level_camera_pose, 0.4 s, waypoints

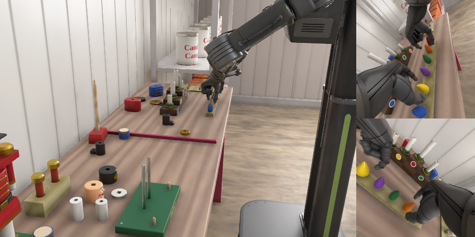R 181 447 1622, 1 100 0, -98 0 19, 23, tips 13 15 105, 13 64 106, 5 36 62, -9 34 56, -18 33 50. L 153 448 1484, 0 100 0, 49 0 -87, 23, tips 13 -15 105, 13 -64 105, 5 -36 62, -8 -34 56, -18 -33 50. Base. Camera 507, 0 34 94, 100 -1 0
R545612656501600500402500519023t500500500i500500500m500500500r500500500l500500500 L538612621500600500549500413023t500500500i500500500m500500500r500500500l500500500 B500500500

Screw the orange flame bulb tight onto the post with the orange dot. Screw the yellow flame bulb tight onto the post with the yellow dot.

R545615655501600500402501520014t500505500i500493500m500500499r500500499 L539616621500600500549500413014t500495500i500505500m500499500r500500499l501500500
